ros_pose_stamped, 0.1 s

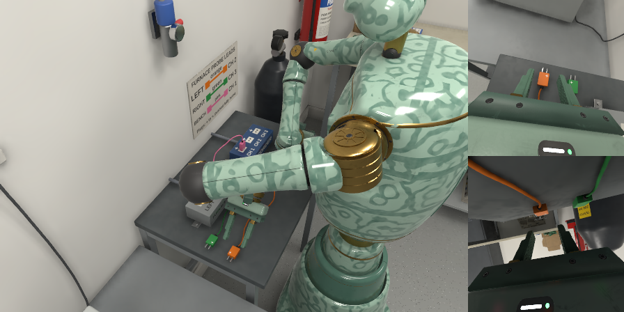R 294 -292 835, -1 -89 -45, 100 -1 0, 47. L 301 260 837, 1 72 -69, 100 -1 0, 47. Base. Camera 14 775 1708, 35 -64 -68, -88 -47 -2
right_pose: {position: {x: 0.2939, y: -0.2919, z: 0.8350}, orientation: {x: 0.606, y: 0.598, z: -0.372, w: 0.369}}
right_gripper: {position: 0.0468}
left_pose: {position: {x: 0.3008, y: 0.2602, z: 0.8367}, orientation: {x: -0.655, y: -0.645, z: -0.279, w: 0.278}}
left_gripper: {position: 0.0469}
base: {forward: 0.0000, left: 0.0000, turn_left: 0.000}

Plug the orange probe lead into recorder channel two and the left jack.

right_pose: {position: {x: 0.2941, y: -0.2989, z: 0.8186}, orientation: {x: 0.606, y: 0.598, z: -0.372, w: 0.369}}
left_pose: {position: {x: 0.3003, y: 0.2672, z: 0.8193}, orientation: {x: -0.655, y: -0.645, z: -0.279, w: 0.278}}
base: {forward: 0.0002, left: 0.0002, turn_left: 0.000}
